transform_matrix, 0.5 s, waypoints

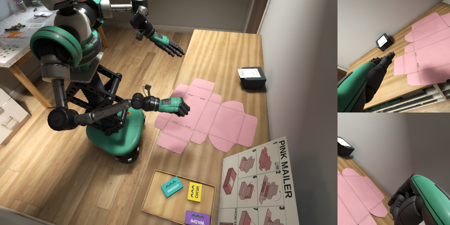R 620 -374 949, 59 -4 -81, 81 9 58, 0, tips 21 44 80, 17 48 125, 6 44 74, -10 40 66, -22 39 60. L 495 -49 1012, 0 0 -100, -100 0 0, 29, tips 57 -103 74, 26 -141 101, 5 -153 102, -18 -144 98, -40 -123 85. Base. Camera 616 -870 1591, -9 61 -79, 100 7 -6
right matrix: -0.052 0.809 0.586 0.620 0.995 0.094 -0.041 -0.374 -0.088 0.581 -0.809 0.949; gripper: 0.000; thumb: 0.021 0.044 0.080; index: 0.017 0.048 0.125; middle: 0.006 0.044 0.074; ring: -0.010 0.040 0.066; little: -0.022 0.039 0.060
left matrix: 0.001 -1.000 -0.001 0.495 -1.000 -0.001 0.000 -0.049 0.000 0.001 -1.000 1.012; gripper: 0.029; thumb: 0.057 -0.103 0.074; index: 0.026 -0.141 0.101; middle: 0.005 -0.153 0.102; ring: -0.018 -0.144 0.098; little: -0.040 -0.123 0.085
base: 0.000 0.000 0.000

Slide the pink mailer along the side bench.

right matrix: -0.031 0.847 0.530 0.618 0.999 0.037 0.000 -0.375 -0.020 0.530 -0.848 0.917; thumb: 0.021 0.045 0.080; ring: -0.010 0.041 0.066; little: -0.022 0.039 0.059
left index: 0.027 -0.144 0.097; middle: 0.004 -0.153 0.102; ring: -0.018 -0.145 0.098; little: -0.040 -0.122 0.086
